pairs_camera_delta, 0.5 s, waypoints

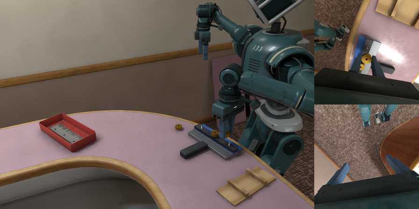R 234 -259 1400, 5 89 45, 5 45 -89, 110. L 234 96 930, 4 89 45, -78 31 -55, 28. Base. Camera 590, -5 -89 -45

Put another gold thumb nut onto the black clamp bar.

R: position x=+0 y=+0 z=+0 | L: position x=+2 y=+5 z=+3 rotation rx=+0.3 ry=-2.2 rz=-1.1 grip=-5
